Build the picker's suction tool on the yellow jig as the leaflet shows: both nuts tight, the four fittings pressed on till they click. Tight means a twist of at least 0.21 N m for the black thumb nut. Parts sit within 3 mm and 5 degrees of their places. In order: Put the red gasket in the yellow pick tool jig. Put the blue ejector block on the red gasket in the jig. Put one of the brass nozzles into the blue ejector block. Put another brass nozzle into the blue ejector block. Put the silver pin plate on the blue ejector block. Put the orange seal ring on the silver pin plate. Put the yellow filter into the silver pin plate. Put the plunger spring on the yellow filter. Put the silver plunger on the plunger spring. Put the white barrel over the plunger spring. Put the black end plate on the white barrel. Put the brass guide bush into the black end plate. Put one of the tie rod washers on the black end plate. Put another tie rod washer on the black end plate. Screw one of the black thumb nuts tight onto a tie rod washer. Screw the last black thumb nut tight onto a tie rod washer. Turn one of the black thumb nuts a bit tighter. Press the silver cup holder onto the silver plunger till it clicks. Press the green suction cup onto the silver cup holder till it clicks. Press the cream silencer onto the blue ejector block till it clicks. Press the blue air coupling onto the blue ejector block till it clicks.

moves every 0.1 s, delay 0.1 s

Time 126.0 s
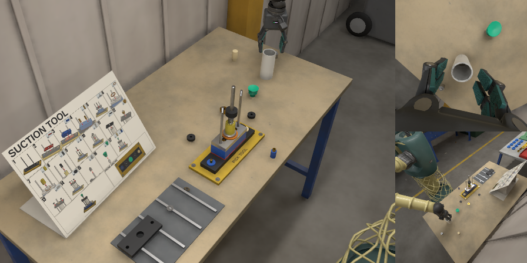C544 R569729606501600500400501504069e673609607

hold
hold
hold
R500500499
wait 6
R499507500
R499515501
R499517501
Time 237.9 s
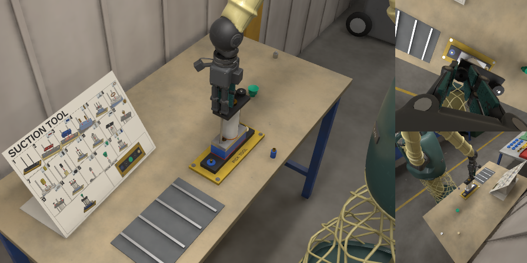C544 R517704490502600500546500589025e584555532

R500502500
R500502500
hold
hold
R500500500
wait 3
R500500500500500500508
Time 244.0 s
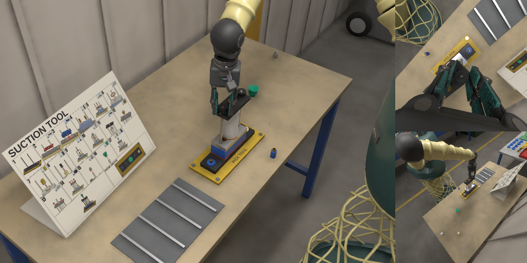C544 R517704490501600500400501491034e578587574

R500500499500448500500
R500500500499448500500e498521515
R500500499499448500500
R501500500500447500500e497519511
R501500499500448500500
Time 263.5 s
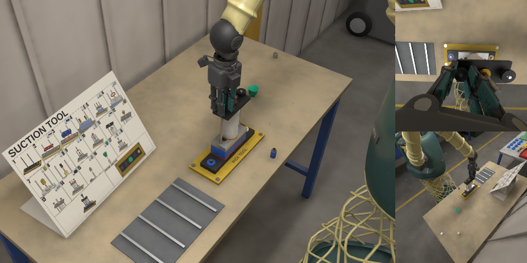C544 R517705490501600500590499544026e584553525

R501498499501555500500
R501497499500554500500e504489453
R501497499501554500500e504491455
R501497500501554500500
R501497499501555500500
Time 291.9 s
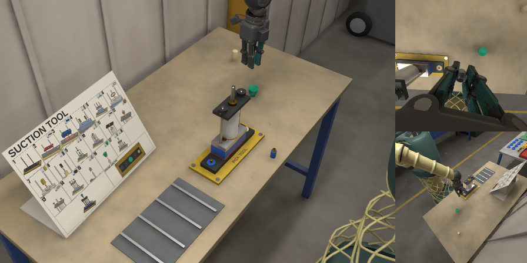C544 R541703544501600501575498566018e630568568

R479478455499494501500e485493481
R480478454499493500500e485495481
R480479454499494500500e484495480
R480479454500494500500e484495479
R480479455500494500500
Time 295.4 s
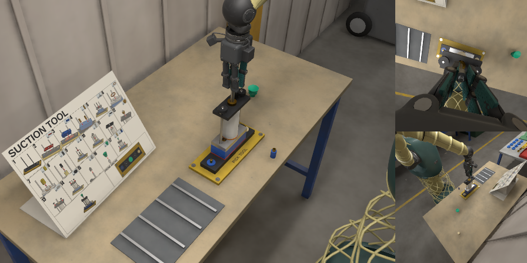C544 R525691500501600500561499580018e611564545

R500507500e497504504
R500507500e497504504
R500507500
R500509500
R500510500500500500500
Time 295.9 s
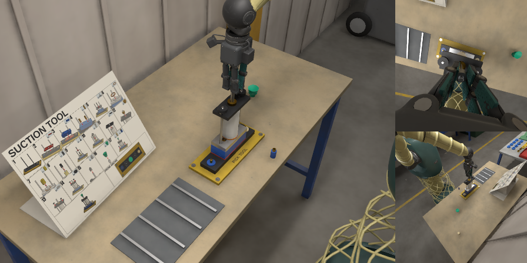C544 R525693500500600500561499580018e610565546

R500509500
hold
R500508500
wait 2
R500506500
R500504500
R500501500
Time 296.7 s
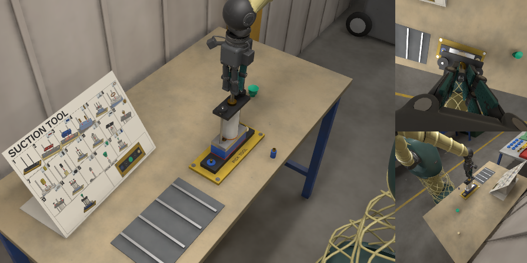C544 R524694500500600500561500580018e610565545

R500500500
R500499500
hold
hold
hold
R500500500500500500515
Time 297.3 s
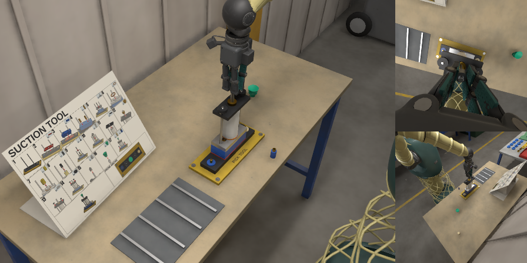C544 R524693500500600500561500580018e611565545

hold
hold
hold
hold
hold
R500488499
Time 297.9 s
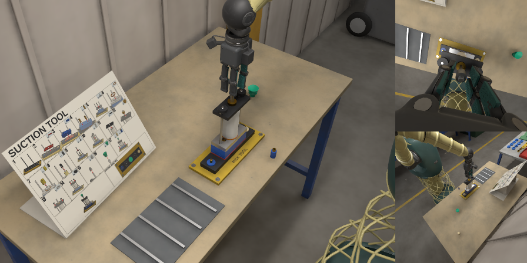C544 R524693500501600500561500580033e611565546

R501476501
R504466507e521491509
R507465516500500500523e525492515
R511486529e522498520
R514511539e517505525
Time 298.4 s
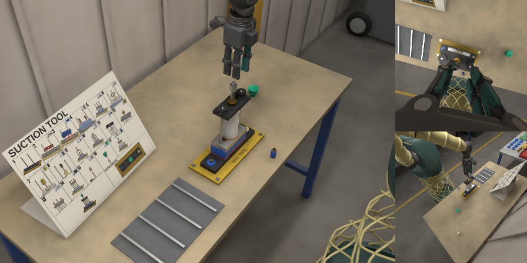C544 R527680507500600500560500580054e621561551

R515528541e511511526
R515532540e508512524
R515532538e507512522
R515531538e507512521
R515531539e507513522
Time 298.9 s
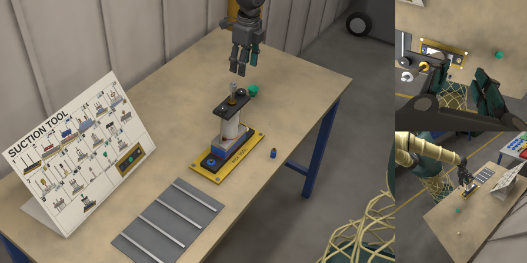C544 R535696529500600500560500580056e626568565

R515532539e507514522
R515532538e507514520
R515531538e507515520
R515531538e507516520
R515532539e506517520
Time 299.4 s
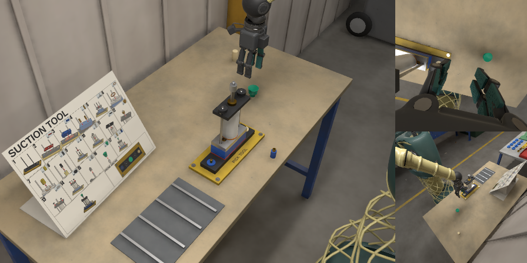C544 R544714550500600500560500580056e630577577

R515533539e506518519
R514534537e504519518
R512536533e500520517
R511539528e496521515
R509541522e491521511
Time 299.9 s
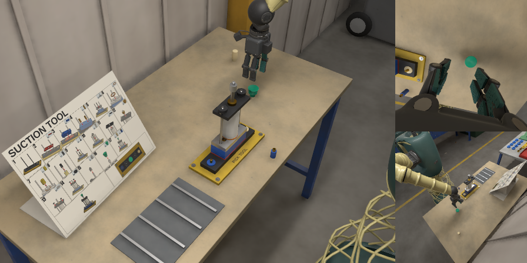C544 R551734569501600499560500580056e632588588

R506538515e487520507
R503529507
R501519502
R500508500
hold
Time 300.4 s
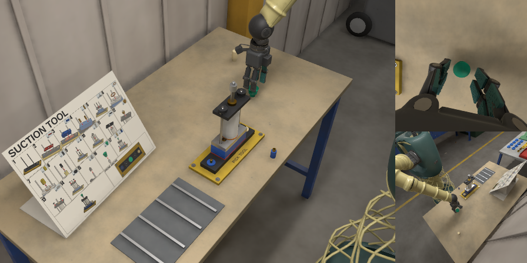C544 R553748574501600500561500580056e626596590

hold
hold
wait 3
R498508501
R497516502
R497518501
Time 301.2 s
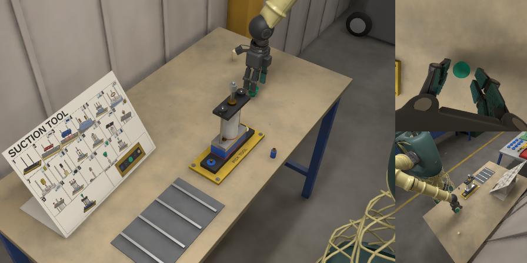C544 R552750574500600500561500580056e623598589

R499514500e493509502
R501507499
hold
hold
hold
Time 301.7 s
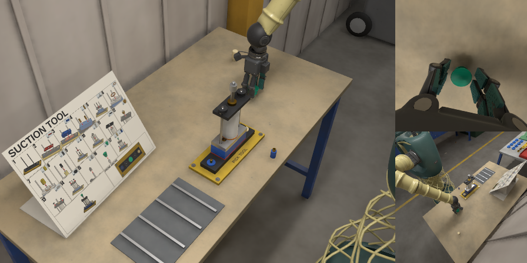C544 R552755574500600500561500580056e621600590

R500500500
hold
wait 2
R500499500500500500460
R500499500500500500460
R500500499500500500460
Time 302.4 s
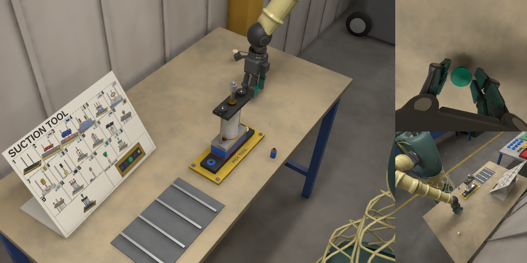C544 R552755574500600500561500580041e622600590

R500500499500500500490
R500500499500500500490
R500500500500500500490
hold
hold
hold
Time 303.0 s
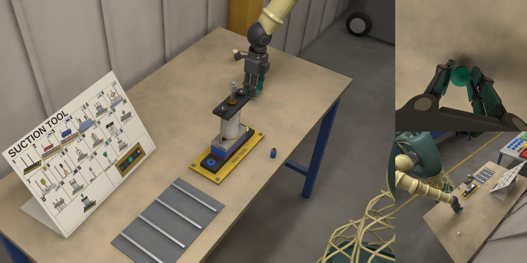C544 R552755574500600500561500580039e622600590

hold
R500488499
R500474498
R498459494e521479498
R496450489e524476496
R493448483e519474491
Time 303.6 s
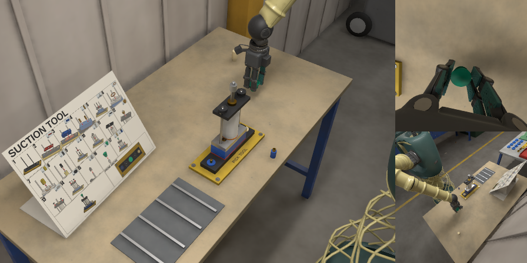C544 R551742573500600500561500580038e630591588

R490451476e512474487
R488455470e504476484
R485459465e499478482
R484463461e495480480
R483466459e492482479
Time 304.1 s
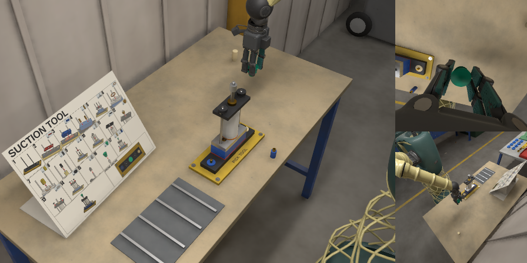C544 R545717558500600500561500580039e632578579

R483468458e491484479
R482468457e490484478
R483469458e490485477
R483469458e490486477
R483469457e490487477
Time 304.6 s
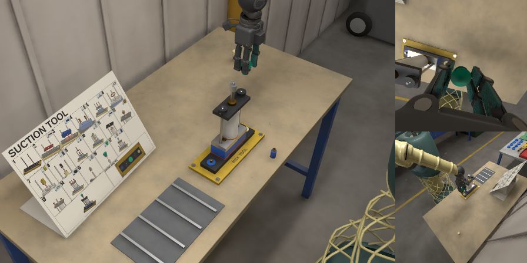C544 R536699535501600501561499580038e626569566

R482468457e490487476
R482469458e490488476
R483470459e490490476
R484472460e489491476
R485477462e489493478
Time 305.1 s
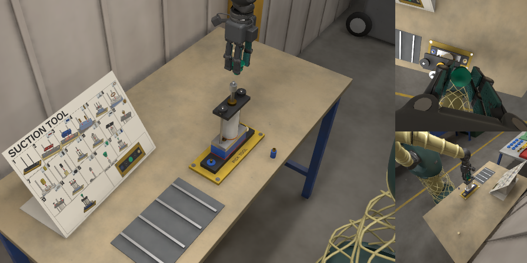C544 R526683512501600501560499580038e620562552

R489489472
R493501484
R497504494
hold
hold
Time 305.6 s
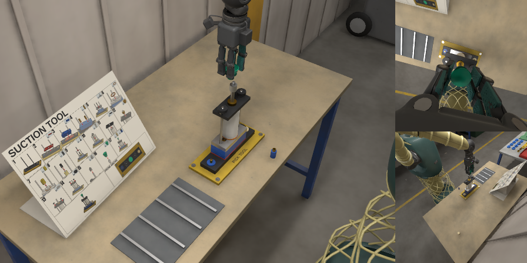C544 R522679502501600500560499580038e616562547

R500500499
hold
hold
hold
hold
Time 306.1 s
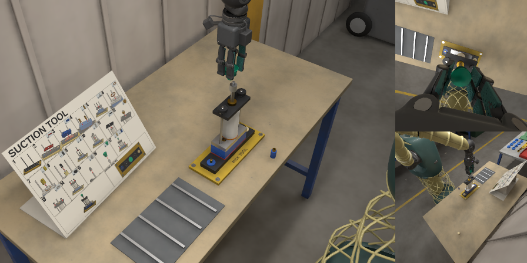C544 R522679502500600500560500580038e616562547

hold
R503501498
R506502496
R506502496
R504501497
R502500498
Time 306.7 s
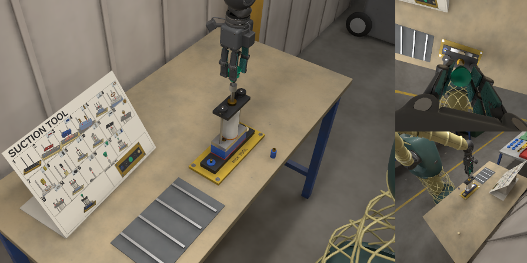C544 R524680500500600500561499580038e617561546

R501500499
hold
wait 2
R500502500
R500504500500501500500
R500505500
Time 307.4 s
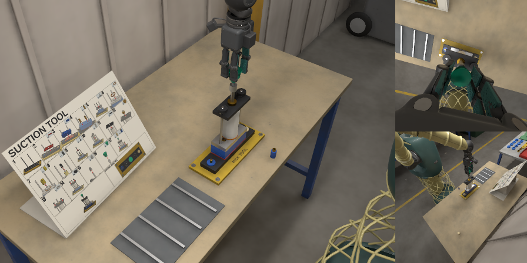C544 R524681500501600500561500580038e617561546

R500504500
R500502499
hold
hold
R500500500
hold
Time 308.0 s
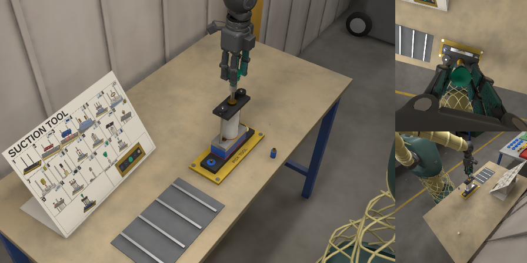C544 R524682500500600500561500579038e616561545

R500503500
R500506500
R500507500e497504504
R500506500e498504504
Re498502502
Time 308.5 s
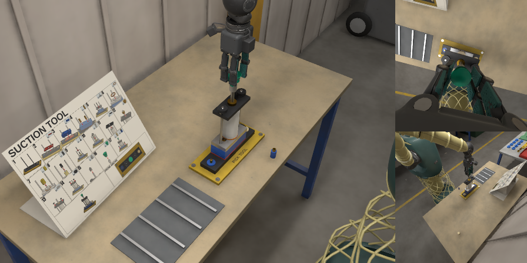C544 R524684500500600500561500579039e615562546

hold
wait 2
R501503500
R500502500
R500500500
R500499500
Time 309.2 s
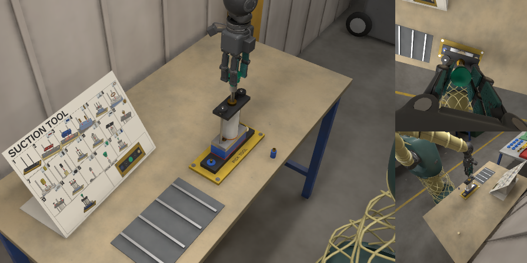C544 R524684500500600500561500579039e615562546

hold
hold
hold
R500499499500500500515
hold
hold
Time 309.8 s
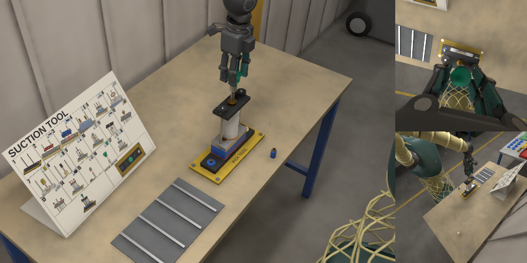C544 R524684500501600500561500579054e615562546

R500500500
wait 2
R500488500
R501475502
R503469514500498501500
R505474529500496501484e524499521
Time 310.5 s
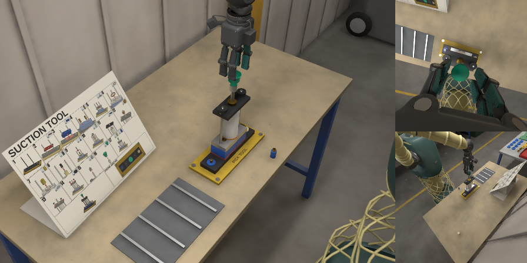C544 R525675503500600500560500580054e621559548

R506494542501494501500e519507529
R506514548501493501500e513512531
R506525549501493501500e510515530
R507527547501493501500e510516529
R507528547502493501500e510517528
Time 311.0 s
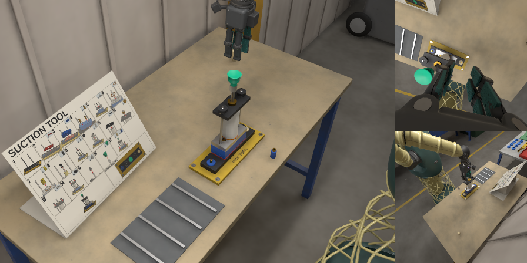C544 R528681527498600501550500587038e629566564

R506527548502493502500e510518527
R507527548501493502500e512519528
R507526547501494501500e511519527
R507527547501494501500e511520526
R507527547501493502500e512521525
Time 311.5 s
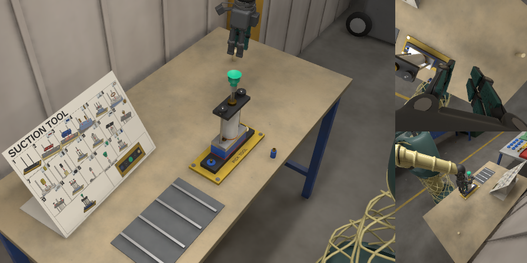C544 R532696554495600502538500592038e635577580

R507527547502493502500e512522524
R507527547502493502500e512523524
R507527546501493502500e512524523
R506526547501494502500e512524522
R507527547501493501500e512525521
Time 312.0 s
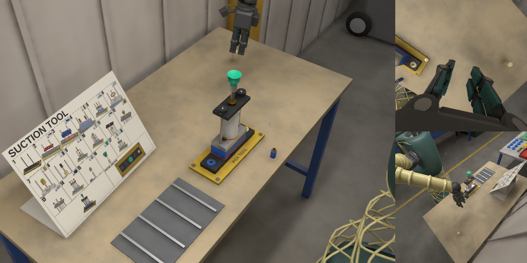C544 R536711580491600502526500597038e642590594

R507526547501493502500e512526520
R506527546501494502500e512526519
R506526546501494502500e511527518
R507527547501493502500e511528518
R507527547501493502500e511528517
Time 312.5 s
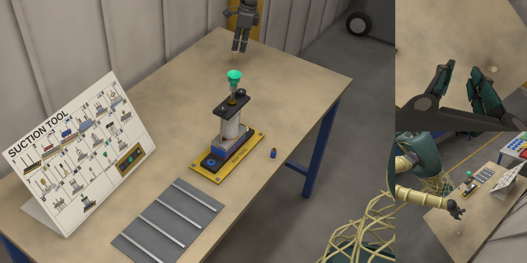C544 R539726606488599501513500599038e649606604

R506526547501493502500e509528515
R506526546501493502500e507529513
R506527542501494502500e505527511
R505527535500495502500e502525509
R503523523500497501500e499519506
